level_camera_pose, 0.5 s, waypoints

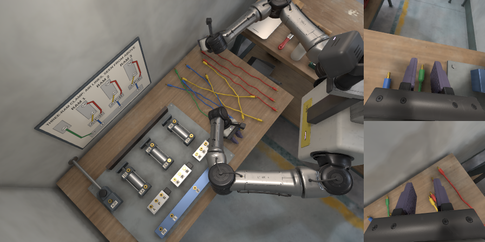R 118 1011 772, -29 73 62, 91 0 42, 35. L 284 1120 266, 63 57 -53, -65 0 -76, 28. Base. Camera 1170, 0 95 31, 100 0 0
R529753443471573562591500542035 L571780316563557447435500424028 B500500500

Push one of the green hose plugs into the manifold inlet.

L571787317563557448436500423019
